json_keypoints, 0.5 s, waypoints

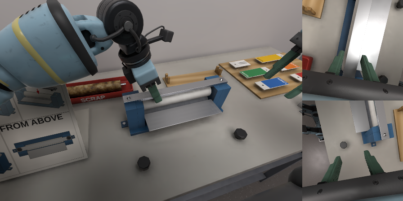R 375 -391 182, 14 34 -93, 99 1 15, 54. L 500 -121 115, 1 -35 -94, -100 -1 0, 40. Base. Head -16 45. Camera 207 -23 390, 68 -20 -70, -28 -96 0
{"right": {"points": [358.5, -432.5, 293.9, 338.6, -391.6, 176.8, 412.2, -391.1, 188.2]}, "left": {"points": [499.5, -79.5, 227.5, 470.2, -121.3, 114.8, 530.3, -121.0, 115.1]}, "base": [0.0, 0.0, 0.000], "head": [-0.288, 0.781]}

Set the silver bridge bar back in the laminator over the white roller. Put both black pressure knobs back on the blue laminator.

{"right": {"points": [358.5, -431.4, 293.6, 338.3, -391.1, 176.3, 411.9, -390.2, 187.6]}, "left": {"points": [497.1, -78.9, 245.6, 462.1, -120.4, 132.7, 534.5, -119.4, 133.1]}, "base": [-0.1, -0.1, 0.000], "head": [-0.287, 0.780]}
